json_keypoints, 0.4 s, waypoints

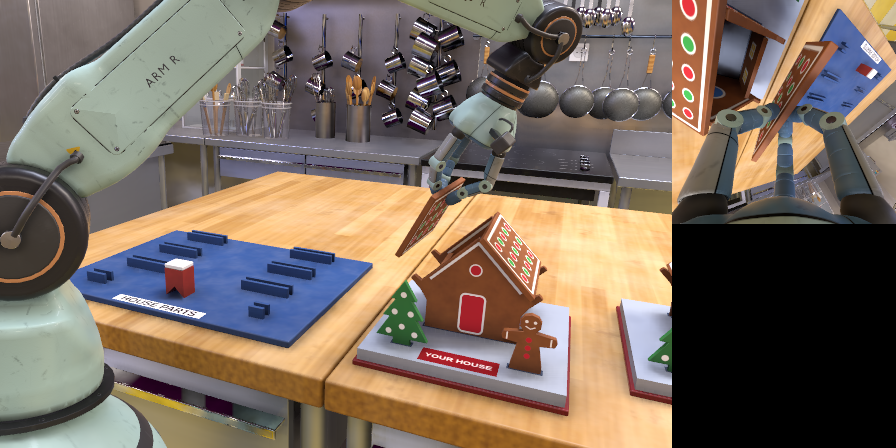R 431 -303 211, 0 43 -90, 6 90 43, 5, tips 0 -14 146, 7 6 144, -6 5 145. Base. Camera -362 -467 385, 88 37 -28, 40 -92 3
{"arm": {"points": [431.2, -354.8, 319.3, 430.0, -313.7, 205.9, 431.6, -291.5, 216.6], "thumb": [0.0, -14.0, 145.8], "index": [7.2, 5.5, 144.0], "middle": [-6.0, 5.4, 144.7]}, "base": [0.0, 0.0, 0.000]}

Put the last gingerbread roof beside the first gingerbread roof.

{"arm": {"points": [431.1, -381.0, 309.6, 428.8, -336.7, 197.7, 428.7, -318.7, 206.6], "thumb": [0.0, -5.4, 141.7], "index": [1.5, 0.7, 140.0], "middle": [0.6, -0.5, 140.0]}, "base": [-0.2, 0.1, 0.000]}
